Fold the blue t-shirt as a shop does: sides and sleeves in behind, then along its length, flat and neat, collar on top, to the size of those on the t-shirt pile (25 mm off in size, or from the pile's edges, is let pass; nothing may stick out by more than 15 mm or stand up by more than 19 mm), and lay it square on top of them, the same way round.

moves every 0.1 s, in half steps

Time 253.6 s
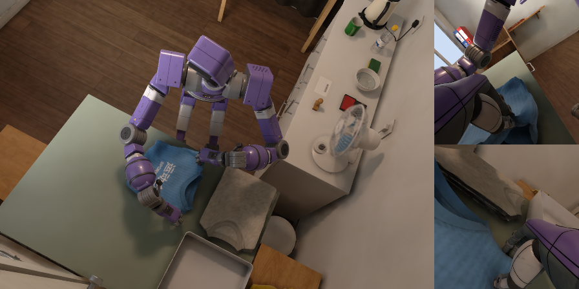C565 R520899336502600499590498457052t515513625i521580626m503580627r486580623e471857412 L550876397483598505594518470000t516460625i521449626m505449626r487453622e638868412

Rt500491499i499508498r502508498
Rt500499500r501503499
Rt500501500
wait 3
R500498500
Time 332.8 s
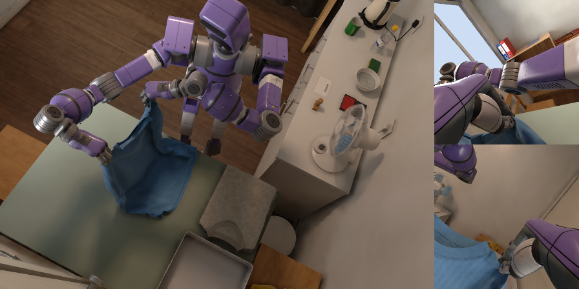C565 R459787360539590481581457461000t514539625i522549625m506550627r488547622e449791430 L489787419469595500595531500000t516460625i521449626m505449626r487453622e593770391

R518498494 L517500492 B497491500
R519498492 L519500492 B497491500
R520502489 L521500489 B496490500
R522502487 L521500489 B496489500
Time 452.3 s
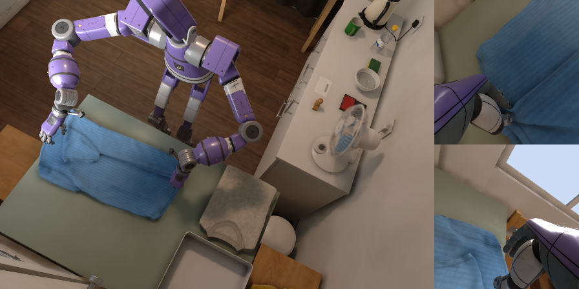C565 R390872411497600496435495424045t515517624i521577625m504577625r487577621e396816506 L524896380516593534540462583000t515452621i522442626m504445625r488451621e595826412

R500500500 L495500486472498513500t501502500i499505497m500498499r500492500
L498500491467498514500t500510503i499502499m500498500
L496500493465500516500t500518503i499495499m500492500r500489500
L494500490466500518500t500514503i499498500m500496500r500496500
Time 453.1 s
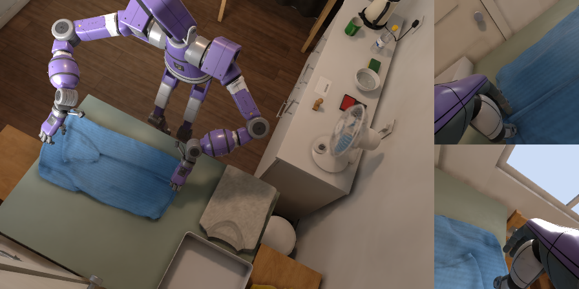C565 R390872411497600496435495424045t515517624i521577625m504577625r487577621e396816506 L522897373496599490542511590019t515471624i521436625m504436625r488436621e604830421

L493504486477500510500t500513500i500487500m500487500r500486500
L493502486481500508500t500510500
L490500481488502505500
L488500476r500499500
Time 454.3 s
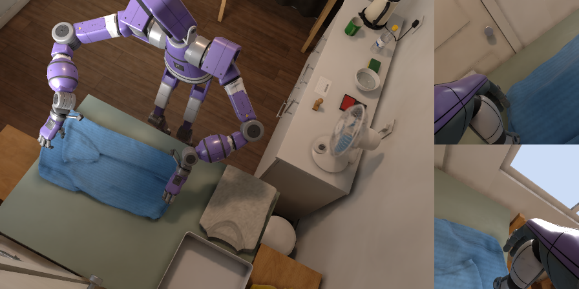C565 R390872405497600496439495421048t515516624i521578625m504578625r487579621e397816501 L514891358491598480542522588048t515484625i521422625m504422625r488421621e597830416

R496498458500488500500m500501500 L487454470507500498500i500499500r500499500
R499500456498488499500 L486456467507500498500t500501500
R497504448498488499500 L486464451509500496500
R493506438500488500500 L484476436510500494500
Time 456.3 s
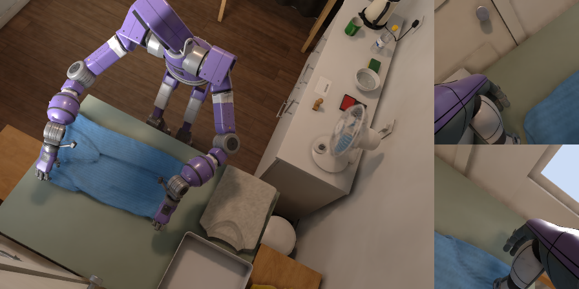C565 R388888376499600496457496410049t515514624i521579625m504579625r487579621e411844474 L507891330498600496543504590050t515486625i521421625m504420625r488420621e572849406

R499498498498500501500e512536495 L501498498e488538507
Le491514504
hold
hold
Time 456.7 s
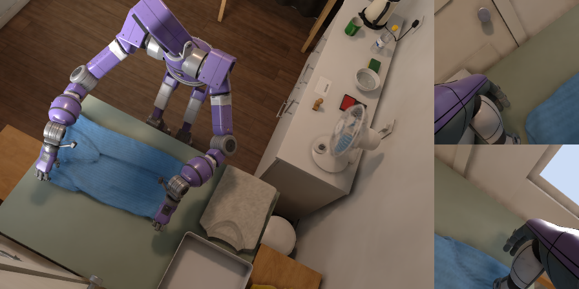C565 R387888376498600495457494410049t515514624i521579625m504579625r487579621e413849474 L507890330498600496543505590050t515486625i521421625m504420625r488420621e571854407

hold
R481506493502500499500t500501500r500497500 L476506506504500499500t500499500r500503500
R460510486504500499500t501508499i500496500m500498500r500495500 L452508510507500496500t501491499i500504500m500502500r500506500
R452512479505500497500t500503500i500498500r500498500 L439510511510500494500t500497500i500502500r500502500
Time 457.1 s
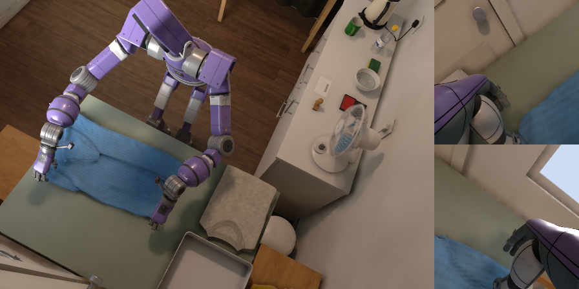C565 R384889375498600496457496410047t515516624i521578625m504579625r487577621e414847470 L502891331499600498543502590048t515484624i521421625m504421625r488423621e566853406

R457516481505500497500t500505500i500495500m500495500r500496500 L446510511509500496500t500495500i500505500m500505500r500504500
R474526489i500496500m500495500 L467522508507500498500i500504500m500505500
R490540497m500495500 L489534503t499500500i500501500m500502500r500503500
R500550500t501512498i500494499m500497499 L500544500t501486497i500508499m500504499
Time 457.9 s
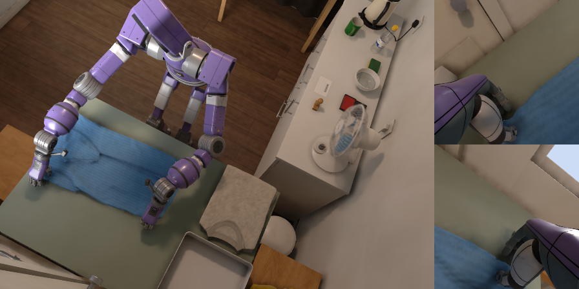C565 R378900372500600498457499410029t515526624i521570625m504571625r487572622e420843461 L495901333501600503543497590029t515473623i521431625m504428625r488430622e558855407

Rt500494501r500501500 Lt500508502
Rt499495500 Lt500507501
Rt499496500 Lm500499500
Rt499496500
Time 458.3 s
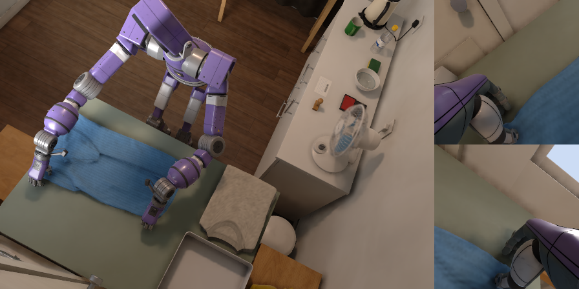C565 R378900372500600498457498410035t515521624i521572626m504572625r487572622e420843461 L495901333501600503543497590036t515479624i521428625m504428626r488427621e558855407

hold
hold
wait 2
R498504499504500499500 L500504500
R498506499509500496500t500502501i500497500m500497500r500497500 L502506501t500499500i500501500m500503500r500503500
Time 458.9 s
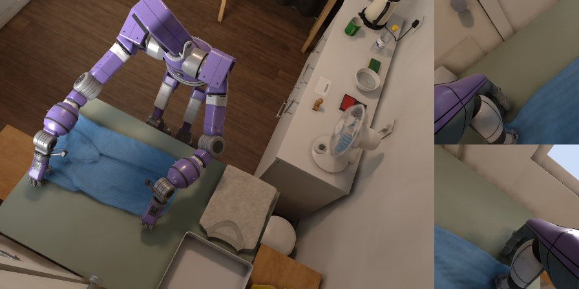C565 R377901372500600500457501410036t515520624i521572626m504572626r487572622e420842460 L495901333501600503543497590037t515479624i521428625m504428625r488427621e557855407

R502506501t500503500m500499500r500494500 L503506505t500497500m500501500r500506500
R505504505t501513498i500492499m500496499r500493500 L504504507t501487498i500505499m500504499
R504504509t500504500i500496500m500495500r500497500 L504504509t502477494i500511498m500506498r500504500
R504504509t500506500i500495500m500495500r500495500 L504504509t502475493i500513497m500508498r500502500
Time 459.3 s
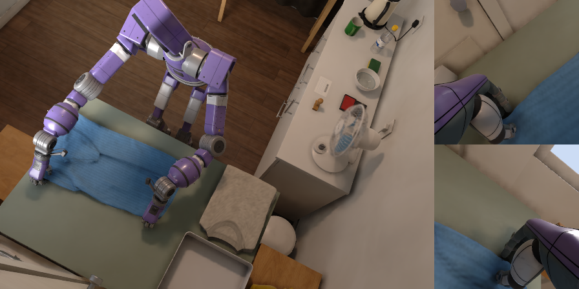C565 R378901373501600503457503410024t515527624i521565625m504567625r487566622e421841459 L495901334501600503543497590014t516464621i521436624m504433624r488433621e559856407

R504504507t500502500i500496500m500496500r500495500 L504504507t502476491i499514496m500509498r500503500
R506504510t500503500i500495500m500495500r500495500 L504500507t502481492i499513496m501509498r500505500
R504504509t500503500i500495500m500495500r500495500 L504500507i499512496m501508498r500505500
R504502509i500495500m500495500r500495500 L504498507t502485493i500513496r500505500
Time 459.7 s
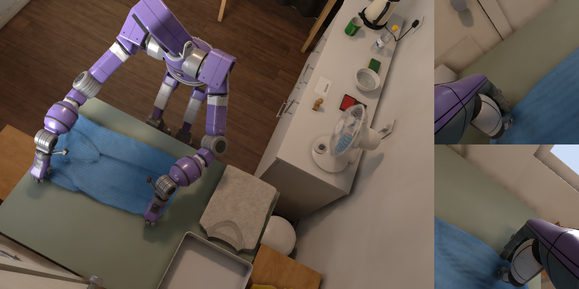C565 R379901375501600503457503410013t515533623i521560625m504561625r487560622e419844463 L496902336501600503543497590000t517454619i520440623m505441623r488438622e561857408

Rt500501501i500495500m500495500r500495500 Lt502484492i500515495m500506499r500504500
Rt500501501i500495500m500495500r500495500 Lt502483492i500516495r500504500
Rt500501501i500495500m500495500r500495500 Lt502482491i499517494m500507498r500503500
Rt500503501i500494500m500495500r500495500 Lt502481491m500507498r500503500
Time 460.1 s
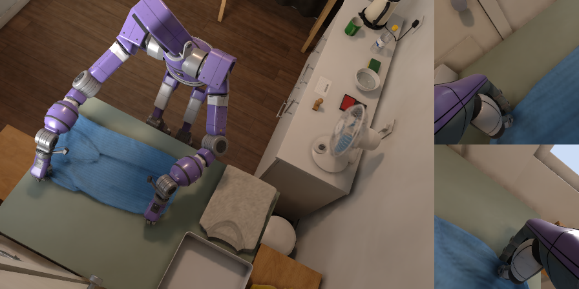C565 R379901376501600503457503410005t515535624i521554626m504556626r487554622e418845464 L497901336501600503543497590000t517455620i521440624m504443623r488443622e561857408

Rt500504501i500494500m500495500r500494500 Lt502480490i499518493r500503500
Rt500505500i500493499m500494500r500494500 Lm500507497
Rt500507499m500494499 Lt502479489i500519493m500508497r500502500
Rt500508499i500497499
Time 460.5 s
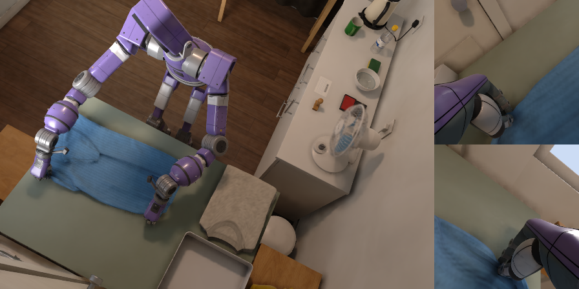C565 R379901376501600503457503410000t515536626i521551626m504551626r487547622e418845464 L497901336501600503543497590000t517455620i522441625m504444624r488445622e561857408

Rt501519494i499489496m501496497 Li499519492r500501500
Rt503531486i498482492m501492495 Lt502477489i498519492m501508497r500501500
Rt505539479i496476488m501489493 L498504499t502477488r500501500
Rm501489494 Li497520492r500501500
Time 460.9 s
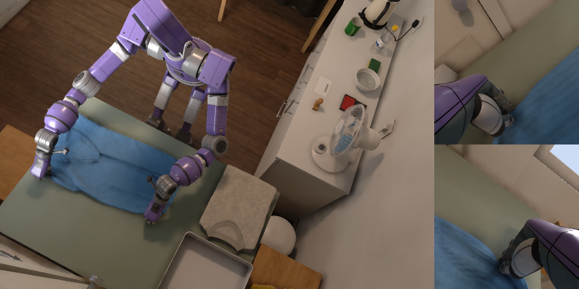C565 R379901376501600503457503410000t515540625i521550626m503550625r487547622e418845464 L497901336501600503543497590000t518454621i524441625m504444625r488446622e561857408

Lt501477488m500509496r500502500
Rt505535481
Lt502476487i498521491m500509496
hold
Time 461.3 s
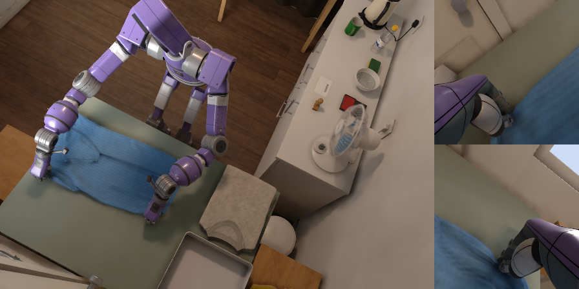C565 R379901376501600503457503410000t516541625i522550626m507551625r487547622e418845464 L496901336501600503543497590000t516455621i519441625m503445624r488448622e561857408

hold
hold
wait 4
R502494501498500501500 L504496501496500501500
R503484505495500503500 L503486503493500502500
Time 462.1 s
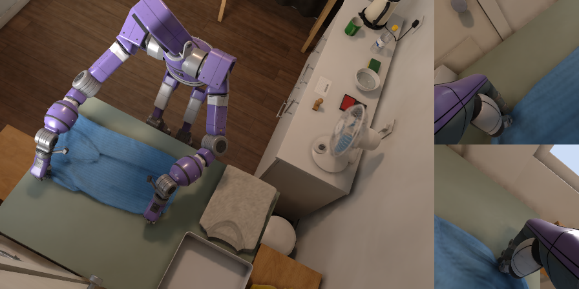C565 R379900376501600502457502410000t516541625i522550626m508551625r487547622e418845465 L496901336501600502543498590000t515455621i517441625m503445624r488448622e562857408

R503478505 L503480505
R500480506 L503480505
R501480502 L503482503
R501480502 L501482502
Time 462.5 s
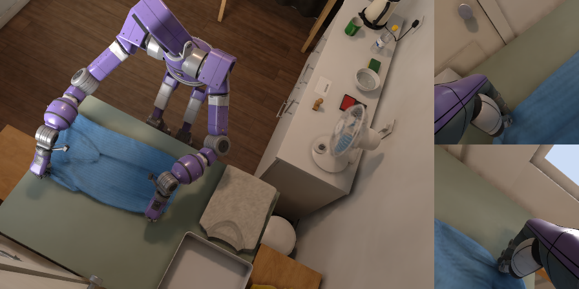C565 R380896377500600501457500410000t516541625i522550626m508551625r487547622e415847469 L497897337500600500543500590000t515455621i516441625m503445624r488448622e564857408

R501480504 L501482502
R501482504 L503484503
R501490502 L501490502
R500496500
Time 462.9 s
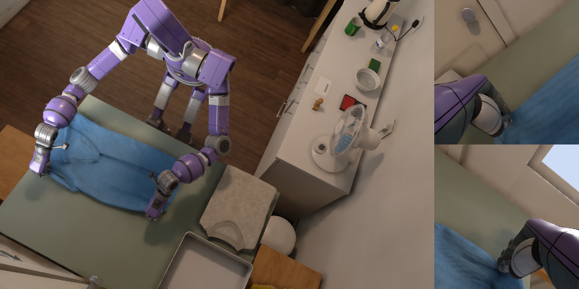C565 R380893378500600501457500410000t516541625i522550626m508551625r487547622e414846470 L497894338500600500543500590000t515455621i516441625m503445624r488448622e565856408

hold
hold
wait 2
R501500498
R501498498 L502498499
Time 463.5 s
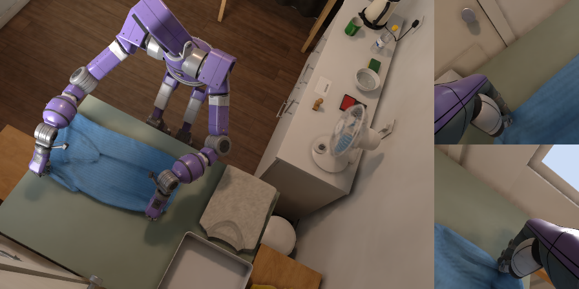C565 R380893377500600501457501410000t516541625i522550626m508551625r487547622e414846470 L497894338500600500543500590000t515455621i516441625m503445624r488448622e565856408

hold
hold
hold
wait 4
R507492514 L507492514
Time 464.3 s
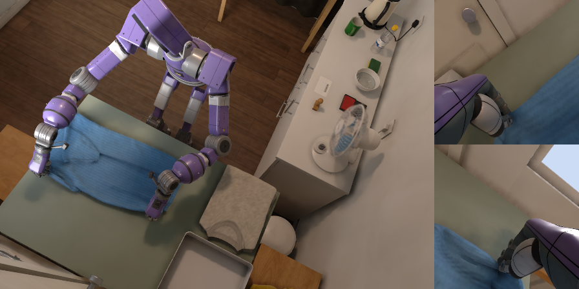C565 R380892377500600501457501410000t516541625i522550626m508551625r487547622e414846469 L498893338500600500543500590000t515455621i516441625m503445624r488448622e565856408

R511484528 L516484527
R513478538 L520480534e538500506
R515478537 L520480534e536498505
R515480537 L518480534e533498507
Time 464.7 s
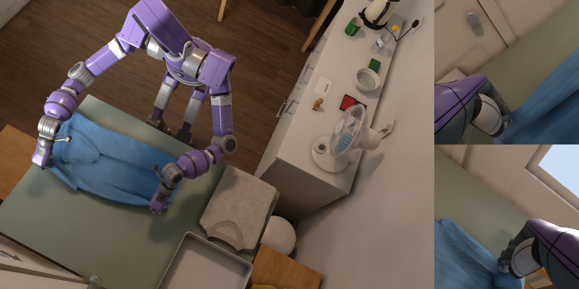C565 R383888385500600500457500410000t516541625i522550626m508551625r487547622e410849478 L502889345500600499543501590000t515455621i516441625m503445624r488448622e572857409

R512480532 L517482531
R507488520 L511490520
R504496509 L504496507
hold
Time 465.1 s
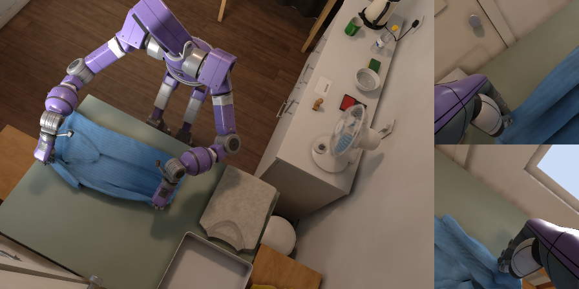C565 R384886389500600500457500410000t516541625i522550626m508551625r487547622e408850483 L503887348500600500543500590000t515455621i516441625m503445624r488448622e576857410

hold
hold
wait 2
R499492498 L500494500
R499474498498500499500e509486496 L501476498e487496509
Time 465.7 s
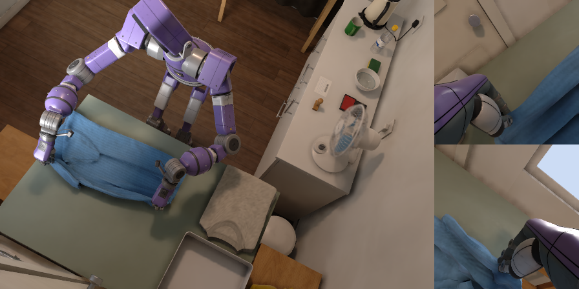C565 R384885388500600501457501410000t516541625i522550626m508551625r487547622e408850483 L503887348500600500543500590000t515455621i516441625m503445624r488448622e576856410

R499456498e518474494 L499456498498500501500e477486517
R499442498498500501500e523464491 L499442498e475474518
R499450502e523464491 L500450500e479470517
R502456501e525462492 L500456500e479468517
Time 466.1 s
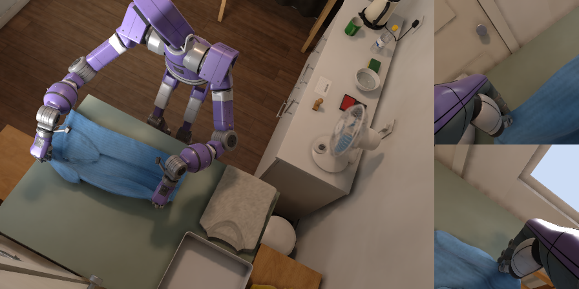C565 R384874388500600499457499410000t516541625i522550625m508551625r487547622e412843481 L503876348499600499543502590000t515455621i516441625m503445624r488448622e571852414

R501476502502500501500e527464492 L501474502501500498500e482470522
R501500502502500499500e524482494 L501498504e484488521
R501510502502500499500 L501508502e489502512
L499510502502500499500
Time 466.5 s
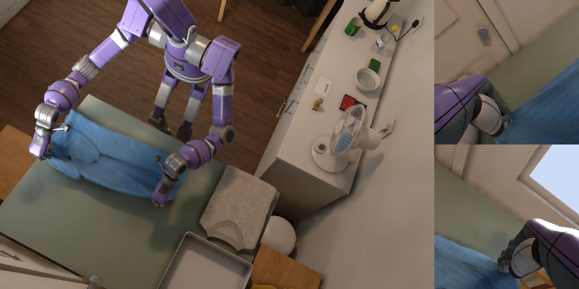C565 R384872389501600501457501410000t516541625i522550626m508551625r487547622e416839480 L504874348500600500543500590000t515455621i516441625m503445624r488448622e568849418

hold
hold
hold
hold
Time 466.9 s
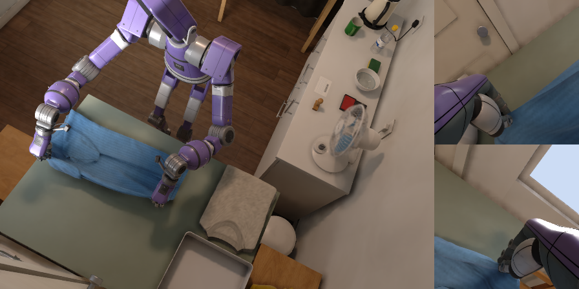C565 R384872389500600500457501410000t516541625i522550626m508551625r487547622e416839480 L504874348500600500543500590000t515455621i516441625m503445624r488448622e568849417

hold
hold
hold
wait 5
R499508498 L501508498
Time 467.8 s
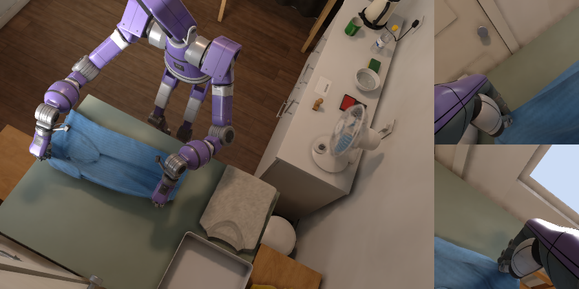C565 R384872389500600500457500410000t516541625i522550626m508551625r487547622e416839480 L503874348500600500543500590000t515455621i516441625m503445624r488448622e568849417

R495518495 L503516497
R496524493 L503520497
R495522497499500502500 L503518497
R500518508498500501500 L505516503498500501500
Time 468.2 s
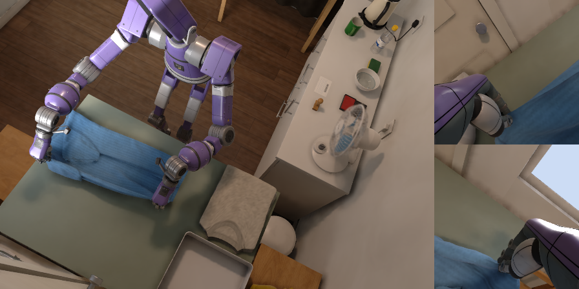C565 R383877388500600500457500410000t516541625i522550626m508551625r487547622e417839479 L504878347500600500543500590000t515455621i516441625m503445624r488448622e568850418

R505512520498500501500 L507512512495500503500
R508508527496500501500 L510510517495500503500
R507508529 L511508515495500503500
R508510527498500501500 L511510515496500501500
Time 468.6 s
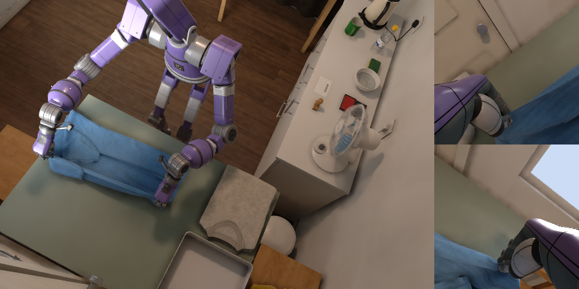C565 R384879393499600498457498410000t516541625i522550625m508551625r487547622e416844485 L506880350498600496543504590000t515455621i516441625m503445624r488448622e572852421

R508508527498500501500 L510512517496500501500
R508512525498500501500 L512514518495500503500
R506518524498500501500 L512516518495500505500
R508522525498500501500 L513520520493500504500
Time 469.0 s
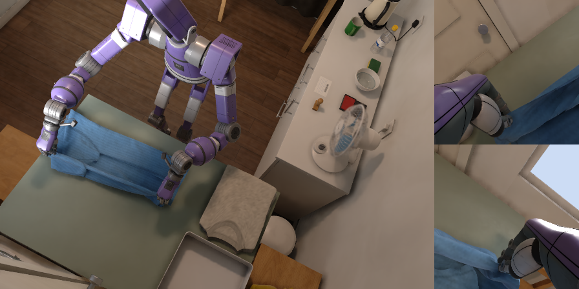C565 R386882398498600496457495410000t516541625i522550625m508551625r487547622e416847492 L508883354496600493543509590000t515455621i516441625m503445624r488448622e576855425

R509520523496500501500 L513520520493500502500
R509518523 L513520520493498502500
R507520522498500501500 L511520520493500504500
R507524520498500501500 L510522519493500504500
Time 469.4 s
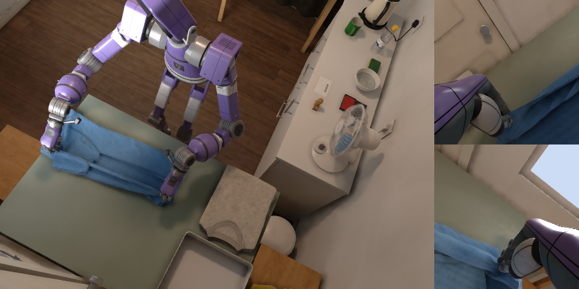C565 R388886403497600494457493410000t516541625i522550625m508551625r487547622e416851499 L511887358493599487543515589000t515455621i516441625m503445624r488448622e581858431

R506526518498500501500 L510524517491500504500
R504526516498500501500 L509526515491500504500
R504528516498500501500 L509526515491500504500
R505526514498500501500 L509524513493500504500
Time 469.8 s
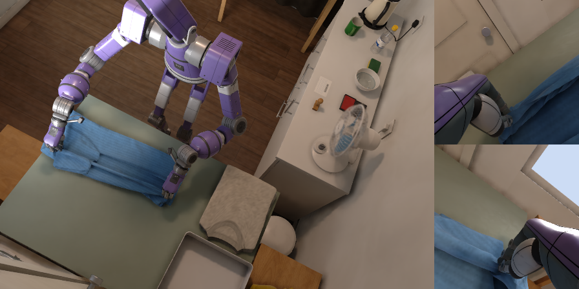C565 R389892406496600492457491410000t516541625i522550625m508550625r487547622e418853504 L512892361491598481542521588000t515455621i516441625m503445624r488448622e585861438

R506526516498500501500 L509524513493500504500
R504516509 L506516510
hold
L500500500
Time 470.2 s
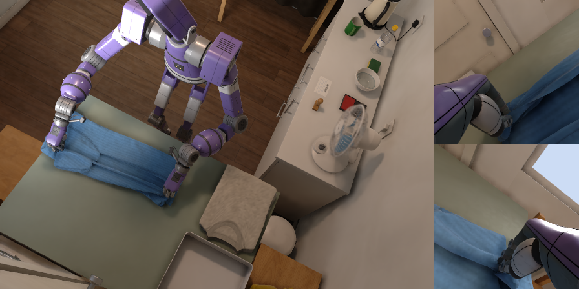C565 R389894408495599491457490410000t516541625i522550625m508550625r487547622e419855507 L513895362489597478542524588000t515455621i516441625m503445624r488448622e587862442

hold
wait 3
R500498500t503534482i496479489
R500492500t502526488i497485493m497492496r500502500
R498478493t500507497i499502500m497501499r500508500
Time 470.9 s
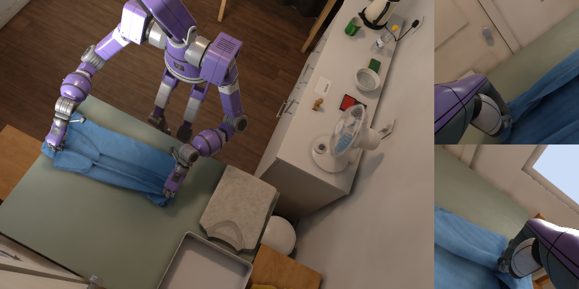C565 R389894408495599491457490410000t516541624i522550626m507550625r487547622e419855507 L513895362489597478542524588000t515455621i516441625m503445624r488448622e587862442

R497466487502500499500t499500500i499504500m498502500r500507500 L500500500498500499500
R496460483505500497500t500493500i500509499m499509500r501508500
R497460481505500497500t500485500i500514498m499515500r500513500
R495472470505500497500t500480499i500520498m499515499r500517500
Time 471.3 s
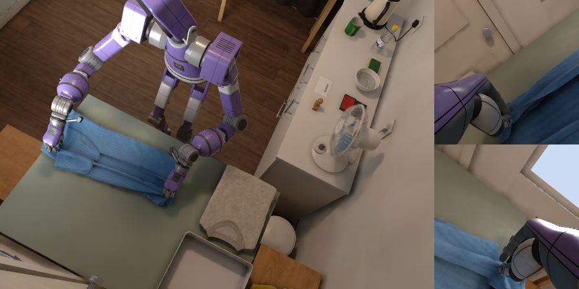C565 R389886404497600493457493410008t515535624i521559625m504559625r488558622e417852502 L513895362490597477542525587000t515455621i516441625m503445624r488448622e587862442

R495482457505500497500t500482500i500518500m500517500r500513500
R493490449507500498500t500489500i500510501r500510500
R493494449507500498500i500503501r500507500
R492492450505500497500t500499500
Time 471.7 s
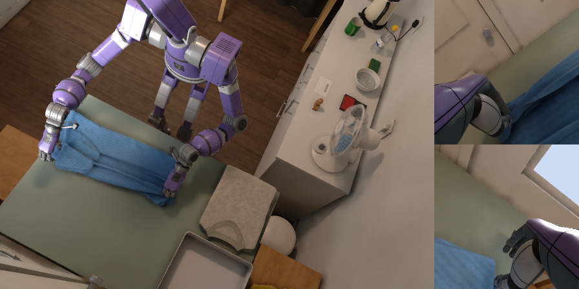C565 R387884395499600498457498410042t515518624i521576625m504575625r487573622e417847489 L513895362490597477542525587000t515455621i516441625m503445624r488448622e587862442

R494492453504500499500
R495494470
R501498490
hold
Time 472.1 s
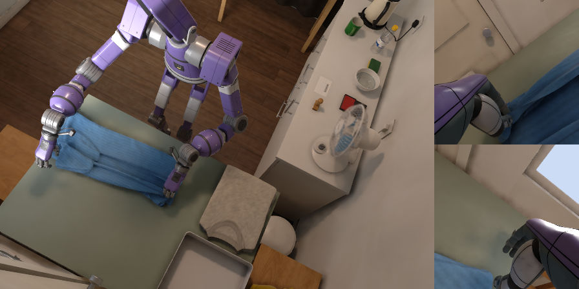C565 R387883388500600500457500410042t515518624i521576625m504576625r487576622e419843481 L513895362490597478542525587000t515455621i516441625m503445624r488448622e587862442

hold
hold
hold
R506516493507500496500t500503500i500499500r500498500
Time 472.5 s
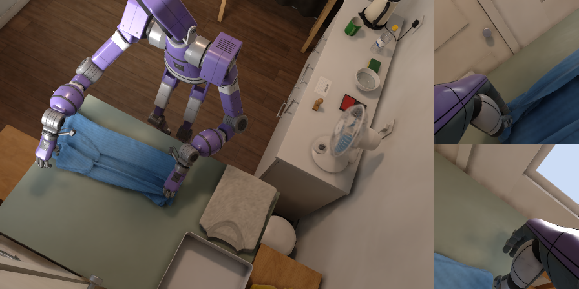C565 R387883389500600500457500410042t515518624i521576625m504576625r487576622e419844481 L513895362490597478542525587000t515455621i516441625m503445624r488448622e587862442

R512532487512500493500t501511499i500495500m500497500r500496500
R515538481514500493500t500504500i500496500m500496500
R513538483514500493500t501510498i500495499
R507538489509500496500t500497500i500499500m500499500
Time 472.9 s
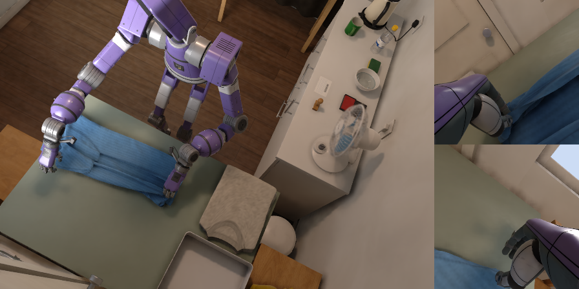C565 R390891386505599510457512410029t516527623i521570625m504572625r487572622e422840473 L513895362490597477542525587000t515455621i516441625m503445624r488448622e587862442

R503540497m500499500
R500544500t499495501
R500540500
R500526500
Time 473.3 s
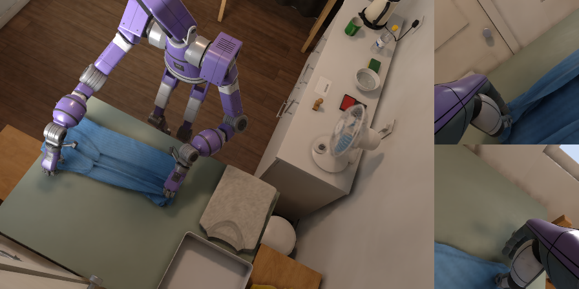C565 R390899385505599511457512410034t515522624i521571625m504571625r487572622e425840471 L513895362490597478542525587000t515455621i516441625m503445624r488448622e587862442

hold
hold
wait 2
R500504500498500501500
R500510500t500502500i500498500m500498500r500497500
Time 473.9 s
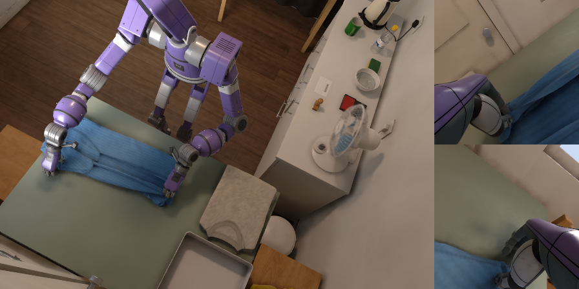C565 R390900385505599510457511410034t515522624i521571625m504571625r487572622e425841471 L513895362490597478542525587000t515455621i516441625m503445624r488448622e587862442

R501508502t500503500i500499500m500499500r500495500
R503502505t501513498i500494499m500497500r500495500
R502502507t500503500i500496500m500496500r500496500
R503502505t500503500i500494500m500493500r500495500
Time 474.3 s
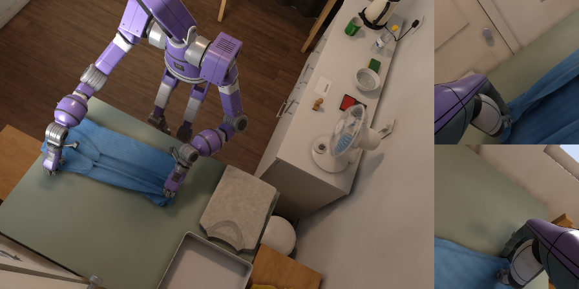C565 R390901386504599510457511410022t515530623i521566625m504568625r487567622e425842472 L513895362490597478542525587000t515455621i516441625m503445624r488448622e587862442

R503502505t500500501i500497501m500496500r500495500
R504500507i500496500m500496500r500495500
R504500507t500502500i500496500m500496500r500494500
R502500507t500503500i500495500m500496500r500494500
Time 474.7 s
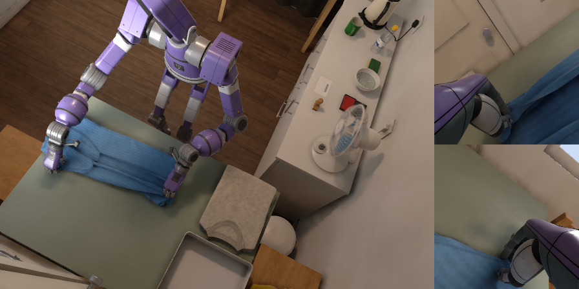C565 R391901387504599510457511410016t515531624i521562625m504563625r487561622e425844474 L513895362490597478542525587000t515455621i516441625m503445624r488448622e587862442

R501500504i500495500m500495500r500494500
Rt500502501i500495500m500495500r500494500
Rt499502501i500495500m500495500r500494500
Rt499503500i500495500m500495500r500494500
